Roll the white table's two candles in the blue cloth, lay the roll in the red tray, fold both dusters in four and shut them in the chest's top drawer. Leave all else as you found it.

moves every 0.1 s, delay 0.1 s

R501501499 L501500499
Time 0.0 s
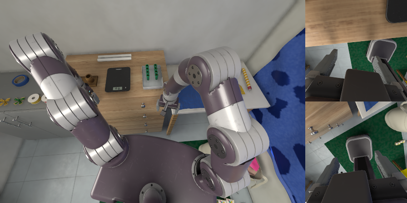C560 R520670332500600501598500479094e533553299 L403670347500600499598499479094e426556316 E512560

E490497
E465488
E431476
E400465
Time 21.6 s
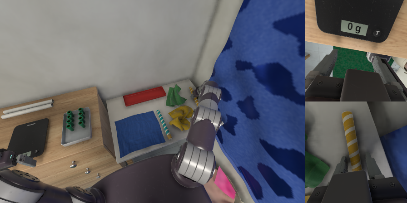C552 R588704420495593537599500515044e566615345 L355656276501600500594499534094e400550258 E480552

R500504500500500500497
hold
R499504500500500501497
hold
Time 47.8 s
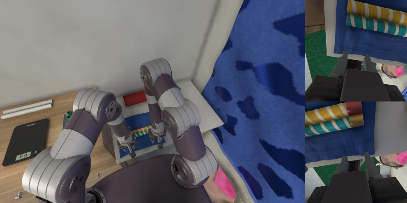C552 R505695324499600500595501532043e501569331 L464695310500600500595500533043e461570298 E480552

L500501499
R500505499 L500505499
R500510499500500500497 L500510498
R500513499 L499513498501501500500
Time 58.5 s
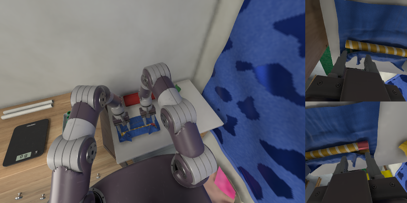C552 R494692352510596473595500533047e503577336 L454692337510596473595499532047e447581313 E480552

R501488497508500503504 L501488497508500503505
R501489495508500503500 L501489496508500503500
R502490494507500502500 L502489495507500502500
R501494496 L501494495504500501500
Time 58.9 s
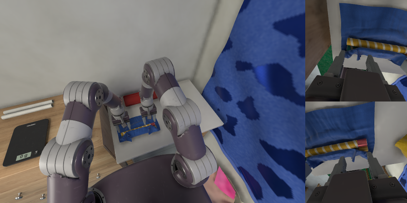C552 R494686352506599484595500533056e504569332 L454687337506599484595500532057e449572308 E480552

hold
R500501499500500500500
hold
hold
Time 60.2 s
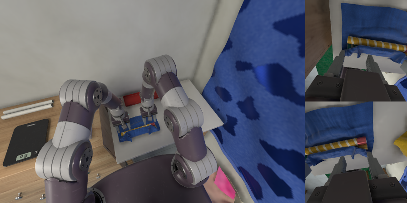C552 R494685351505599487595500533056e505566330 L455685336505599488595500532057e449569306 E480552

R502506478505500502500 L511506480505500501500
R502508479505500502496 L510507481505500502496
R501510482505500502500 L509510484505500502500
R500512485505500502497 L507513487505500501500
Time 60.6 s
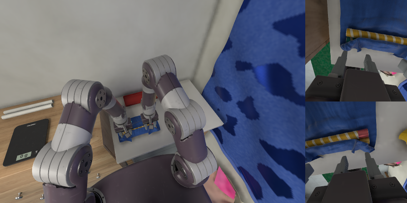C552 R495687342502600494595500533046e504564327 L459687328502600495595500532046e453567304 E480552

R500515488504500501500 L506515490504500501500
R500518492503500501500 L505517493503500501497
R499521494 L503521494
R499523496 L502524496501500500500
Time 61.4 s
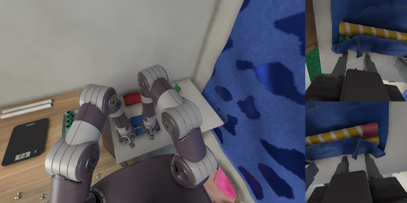C552 R494703337500600500595500533043e499577330 L462703324500600500595500532043e459578309 E480552

R500511500 L500511500
R500504500501500500497e503503495 Le500502502
Re503502494
hold
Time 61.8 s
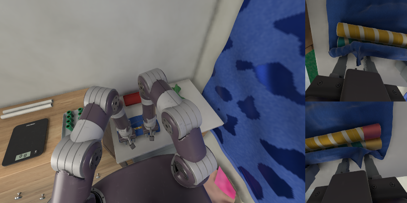C552 R494705338500600500595500533040e499579330 L462705324500600500595500532043e459580311 E480552

hold
hold
R500502499500500500492e502501496 L500501499500500500491e500499501
Le500499501
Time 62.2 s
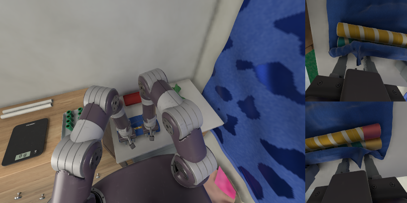C552 R494705338500600500595500532032e500579329 L462705324500600500595500532035e459580311 E480552

hold
hold
L500501500
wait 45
R500502498500500499492 L500501499500500500490
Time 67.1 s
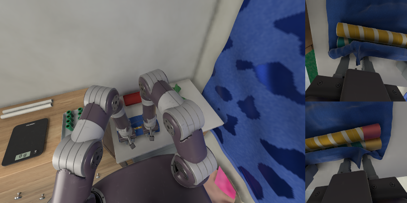C552 R494705338500600500595500532032e500579329 L462705324500600500595500532034e459580311 E480552

hold
R500502498500500500492
L501500499
hold
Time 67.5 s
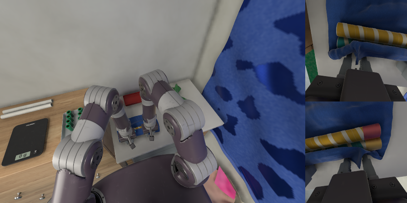C552 R494705338500600500595500532032e500579328 L462705324500600500595500532024e459580311 E480552

hold
hold
hold
R500502498500500499490 L500501500500500500491
R500502498500500499490
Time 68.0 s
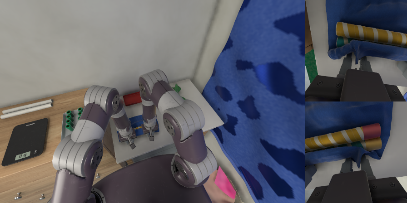C552 R494705338500600500595500532024e500579328 L462705324500600500595500532023e459580311 E480552

hold
R500502498500500500500
hold
R500502498500500500494 L500501499500500500494
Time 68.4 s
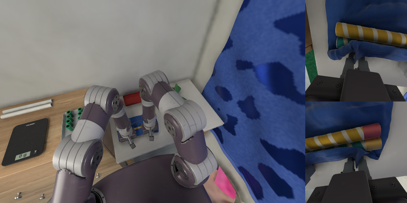C552 R494705338500600500595500532014e500579327 L462705324500600500595500532015e459580311 E480552

hold
hold
hold
R500502498 L501501499500500500495
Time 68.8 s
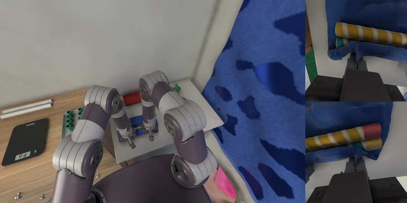C552 R494705338500600500595500532008e500579327 L462705324500600500595500532008e459580311 E480552

hold
hold
R500502498
hold
hold
R500502498
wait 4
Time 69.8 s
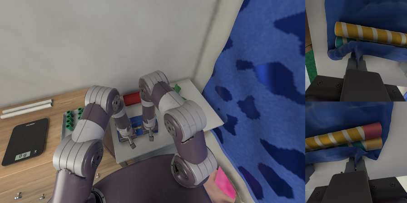C552 R494705337500600500595500532008e500579327 L462705324500600500595500532006e460580311 E480552

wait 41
R501499498 L500497499
R502492497 L499491498
R502486498500500500495 L498486497
R503483499 L497484497
R505484501 L496483498500500502500
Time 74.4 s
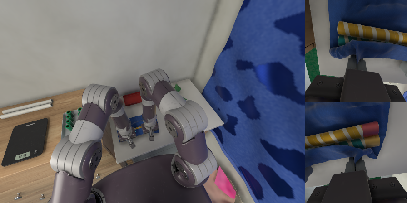C552 R495701337500600500595500532006e501576326 L462702323500600500595500532006e459577309 E480552

R505484504e507483501 L493484500499500504500e500490494
R506486506 L490486501498500504500e497487492
R507488508 L489488502499500504500
R506492507 L491491502499500503500
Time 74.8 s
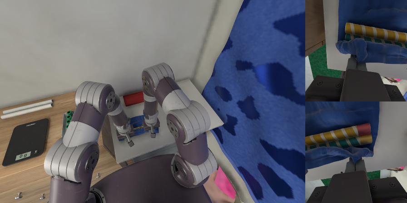C552 R497694339500600500595500532006e505569325 L459694324496600499595504532006e457570305 E480552

hold
L498500499
R500501499
hold
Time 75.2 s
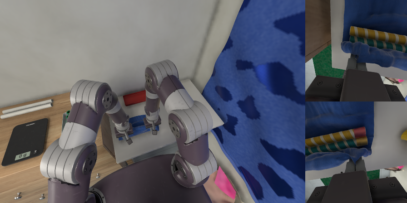C552 R498692341500600500595500533006e506568325 L457692325494600498595507531006e457569305 E480552

L500501498
hold
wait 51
R504498503497500499500 L494498500497499501500
R507495507495500498500 L489494502494500502500
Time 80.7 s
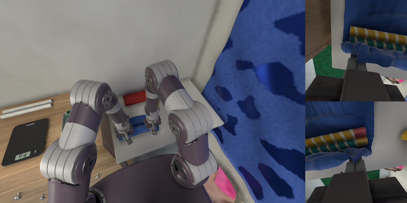C552 R498692341500600500595500533006e506567325 L457692324494600498595507531006e457569305 E480552

R508494511494500498500 L486494504492500502500
R508495513493501497500 L486495505491500502500
R507497514492501497500 L485497505491500502500
R506499515493501497500 L485499507492499501500
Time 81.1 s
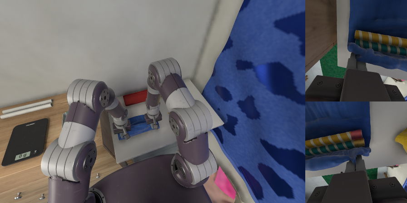C552 R500689345503600492594500533006e508567328 L453689327491599488595512530006e454569306 E480552

R505500514493501497500 L486501507492499500500
R505500513494501497500 L487501505493498500500
R506501509 L489502501495498500500
R506502503499502499500
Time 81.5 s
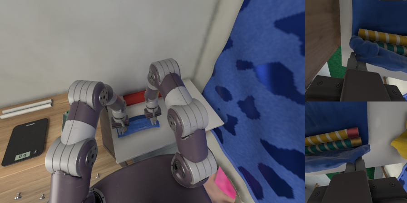C552 R500688351506598481594501534007e509571332 L449688332490597477595516527007e452573310 E480552

hold
R505501500
hold
R505501501
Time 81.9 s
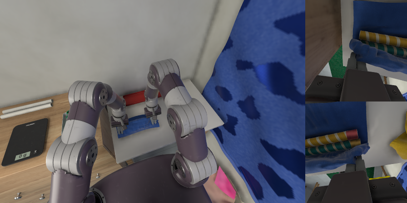C552 R501688351507598480594500534006e509571333 L449688332490597476595517527006e451574310 E480552

hold
hold
R501502503499502499500 L497503499498498500500
R498503506498502499500 L498504504497498499500
R497504509498501499500 L496505507
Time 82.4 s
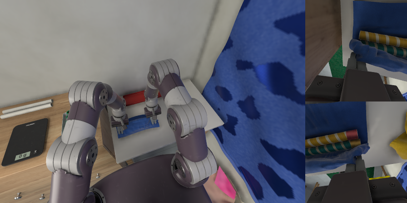C552 R500688352507598480594500533006e508572333 L449688333490596475595517527006e451574310 E480552

R497505510498501499500 L495506509498499499500
R497506510 L494507510
R498508511 L493509510
R499510511 L494510509
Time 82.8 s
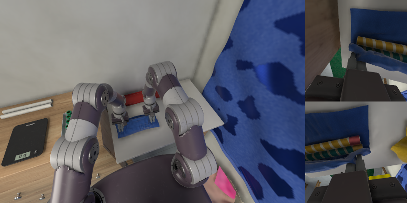C552 R498690356508597477594500533006e507576335 L448690337491596472595517527006e450579313 E480552

R499510510 L494510508
R499510508 L495511506
R500510506 L495511504
hold
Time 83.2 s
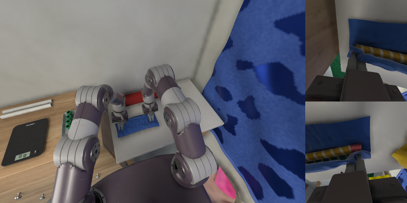C552 R497693360508597477594500533006e506580338 L446694342491596472595517527006e449584315 E480552

R502503501
L498502498
hold
hold
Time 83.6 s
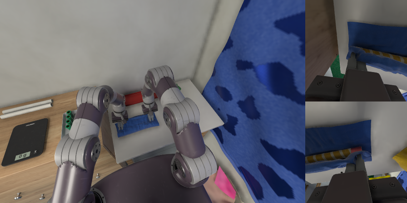C552 R496695361508597477594500533006e506582339 L446695343491596473595517527006e449586316 E480552

R499502499 L501503500
R495503498500500500513 L504504501500499500513
L503503501
hold
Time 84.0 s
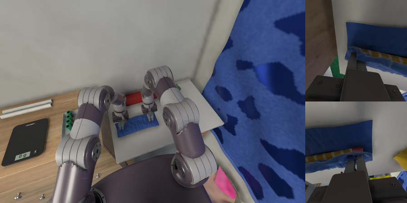C552 R495695361508597477594500533019e505583338 L447696343491596472595517527019e450587316 E480552

hold
R499501499500501500515 L501501498500500500515
hold
R500499499501500500504 L500499499500500500505
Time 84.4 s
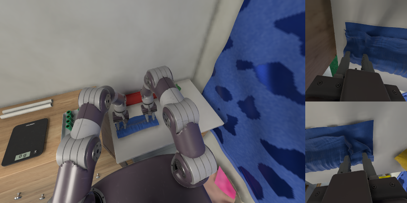C552 R495696361508597477595500532034e505583338 L447696343491596472595517528034e450587316 E480552

R500492499 L500492499
R500485499500500500505 L500485499500500500505
R500483499500500500500 L500483499501500499500
R500486498501500500507 L501486499503500499507
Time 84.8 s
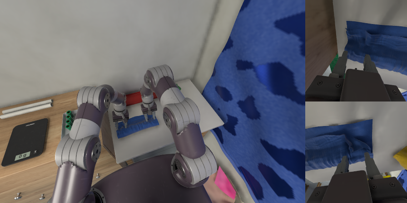C552 R495692361508597477595500532043e506580337 L447692343491596472595517528044e450584315 E480552

R499489495505500501500 L504489496506499497500
R499491491507500502506 L507491492509499496506
R500493484508500503500 L510493488510499496500
R500495480508500503505 L514494484510499495505
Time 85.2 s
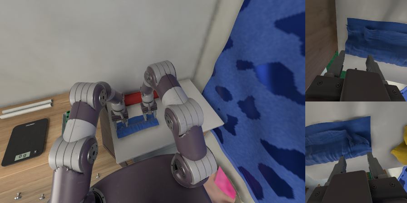C552 R495687359506598483595500532056e506573333 L449687342495598480595511530057e449576311 E480552

R500497478507500502500 L516496482509499495500
R499498478506500502500 L515499482508499496500
R500500485 L509500489505499498500
R500501494501500501500
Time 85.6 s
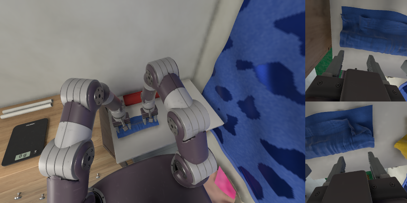C552 R494685351502600494595500532061e506566327 L455685335501600494595501532062e451567306 E480552

R500501500
hold
hold
L500500498
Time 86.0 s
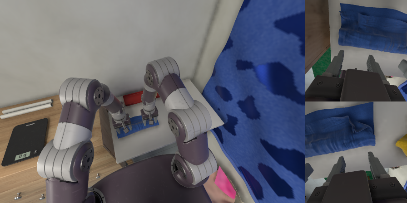C552 R494685349501600495595500532061e507565326 L456685335502600495595500532062e451566305 E480552

R498501501 L499501501
R496503505501500500500 L499504506501500500500
R494505509 L498506510
R494507510502500500500 L498507511501500501500
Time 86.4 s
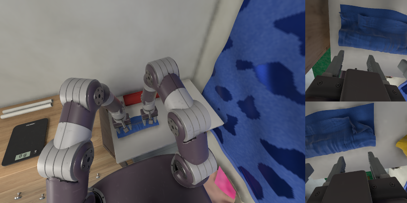C552 R493686351501600496595500532061e506567327 L455686337502600496595500532062e451568306 E480552

R494508509 L498507511502500501497
R494508509502500501500 L498508510
R494509509502500501497 L498509509502500500500
R495510508 L498511509502500500500
